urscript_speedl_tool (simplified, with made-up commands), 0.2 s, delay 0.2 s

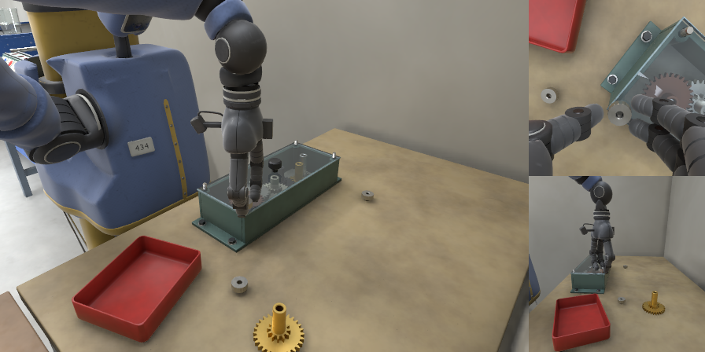R -34 357 566, 0 100 -1, 13 1 99, 30, tips 0 -27 177, 15 25 178, -15 25 178. Base. Camera 1283, 0 48 88, 100 0 0

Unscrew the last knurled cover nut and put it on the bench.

speedl(in_tool([0.006, 0.002, 0.002, 0.04, 0.00, 1.68]), a=5)
rq_move(205)
set_thumb([0.000, 0.000, 0.000])
set_index([0.000, 0.000, 0.000])
set_middle([0.000, 0.000, 0.000])
set_base([0.000, 0.000, 0.00])
